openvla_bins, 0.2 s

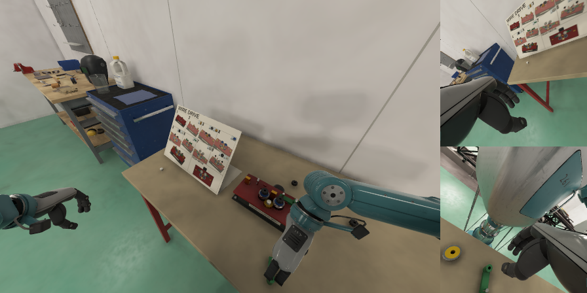R 148 291 380, 0 79 61, -76 40 -52, 27, tips 15 26 124, 24 68 125, 6 68 125. L -408 201 450, -1 79 61, 11 60 -79, 33, tips 16 -23 125, 24 -70 126, 7 -70 126. Base. Camera 599, 0 -79 -61

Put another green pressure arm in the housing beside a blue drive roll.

128 150 145 128 128 128 74 128 128 128 128 128 128 128 128 128 128 128 128 128 128 128 86 128 128 128 128 128 128 128 128 128 128 128 128
